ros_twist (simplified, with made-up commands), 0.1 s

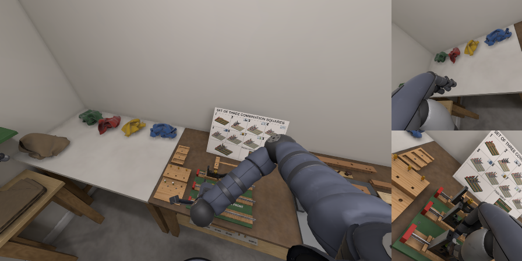R 378 -119 93, 6 -4 -100, 87 -49 7, 0, tips 15 36 124, 16 55 126, 7 43 67, -10 41 59, -22 41 54. L 372 370 479, 0 0 -100, -100 0 0, 96, tips 15 12 123, 21 -106 124, 4 -106 125, -13 -107 122, -28 -104 102. Base. Camera 131 -20 745, 72 -18 -68, -24 -97 0

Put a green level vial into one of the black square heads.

right_twist: {linear: {x: 0.000, y: -0.001, z: -0.017}, angular: {x: 0.00, y: 0.00, z: 0.00}}
right_gripper: {position: 0.000}
right_thumb: {thumb_x: 0.000, thumb_y: 0.000, thumb_z: 0.000}
right_index: {index_x: 0.000, index_y: 0.000, index_z: 0.000}
right_middle: {middle_x: 0.000, middle_y: 0.000, middle_z: 0.000}
right_ring: {ring_x: 0.000, ring_y: 0.000, ring_z: 0.000}
right_little: {little_x: 0.000, little_y: 0.000, little_z: 0.000}
left_twist: {linear: {x: 0.000, y: 0.000, z: 0.000}, angular: {x: 0.00, y: 0.00, z: 0.00}}
left_gripper: {position: 0.096}
left_thumb: {thumb_x: 0.000, thumb_y: 0.000, thumb_z: 0.000}
left_index: {index_x: 0.000, index_y: 0.000, index_z: 0.000}
left_middle: {middle_x: 0.000, middle_y: 0.000, middle_z: 0.000}
left_ring: {ring_x: 0.000, ring_y: 0.000, ring_z: 0.000}
left_little: {little_x: 0.000, little_y: 0.000, little_z: 0.000}
cmd_vel: {linear: {x: 0.000, y: 0.000}, angular: {z: 0.00}}
